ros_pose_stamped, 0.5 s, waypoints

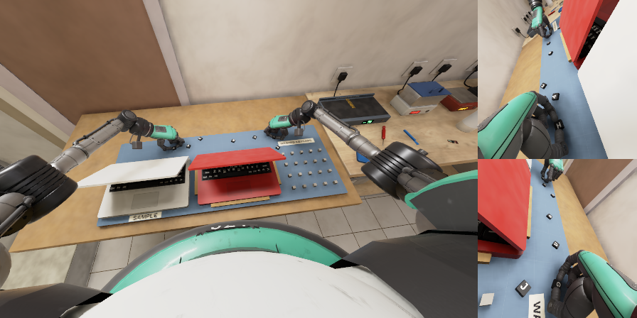R 547 -230 861, 1 -1 -100, 50 87 0, 5, tips 18 32 106, 19 60 108, 7 44 64, -10 42 57, -22 41 52. L 539 233 861, 0 1 -100, -28 96 1, 7, tips 18 -31 106, 18 -62 107, 6 -45 64, -10 -41 57, -22 -42 52. Base. Head -7 58. Camera 71 -8 1464, 53 -6 -85, -11 -99 0
right_pose: {position: {x: 0.5467, y: -0.2301, z: 0.8614}, orientation: {x: 0.258, y: 0.966, z: -0.002, w: 0.005}}
right_gripper: {position: 0.0048}
right_thumb: {thumb_x: 0.0179, thumb_y: 0.0324, thumb_z: 0.1064}
right_index: {index_x: 0.0186, index_y: 0.0599, index_z: 0.1076}
right_middle: {middle_x: 0.0067, middle_y: 0.0445, middle_z: 0.0644}
right_ring: {ring_x: -0.0104, ring_y: 0.0421, ring_z: 0.0574}
right_little: {little_x: -0.0215, little_y: 0.0414, little_z: 0.0520}
left_pose: {position: {x: 0.5387, y: 0.2326, z: 0.8608}, orientation: {x: 0.139, y: -0.990, z: -0.003, w: 0.001}}
left_gripper: {position: 0.0074}
left_thumb: {thumb_x: 0.0180, thumb_y: -0.0307, thumb_z: 0.1064}
left_index: {index_x: 0.0185, index_y: -0.0615, index_z: 0.1075}
left_middle: {middle_x: 0.0063, middle_y: -0.0447, middle_z: 0.0640}
left_ring: {ring_x: -0.0103, ring_y: -0.0411, ring_z: 0.0575}
left_little: {little_x: -0.0219, little_y: -0.0415, little_z: 0.0519}
base: {forward: 0.0000, left: 0.0000, turn_left: 0.000}
head: {pan: -0.114, tilt: 1.004}

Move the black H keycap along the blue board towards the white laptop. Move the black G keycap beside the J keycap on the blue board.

right_pose: {position: {x: 0.5465, y: -0.2304, z: 0.8608}, orientation: {x: 0.258, y: 0.966, z: -0.003, w: 0.005}}
right_gripper: {position: 0.0000}
right_thumb: {thumb_x: 0.0177, thumb_y: 0.0352, thumb_z: 0.1044}
right_index: {index_x: 0.0191, index_y: 0.0566, index_z: 0.1061}
right_middle: {middle_x: 0.0067, middle_y: 0.0446, middle_z: 0.0644}
right_ring: {ring_x: -0.0096, ring_y: 0.0416, ring_z: 0.0579}
right_little: {little_x: -0.0210, little_y: 0.0411, little_z: 0.0522}
left_pose: {position: {x: 0.5390, y: 0.2079, z: 0.8857}, orientation: {x: 0.139, y: -0.990, z: -0.003, w: 0.001}}
left_gripper: {position: 0.0140}
left_thumb: {thumb_x: 0.0171, thumb_y: -0.0264, thumb_z: 0.1063}
left_index: {index_x: 0.0173, index_y: -0.0673, index_z: 0.1076}
left_middle: {middle_x: 0.0063, middle_y: -0.0433, middle_z: 0.0730}
left_ring: {ring_x: -0.0103, ring_y: -0.0401, ring_z: 0.0615}
left_little: {little_x: -0.0209, little_y: -0.0385, little_z: 0.0560}
base: {forward: 0.0000, left: -0.0007, turn_left: 0.000}
head: {pan: -0.113, tilt: 1.003}
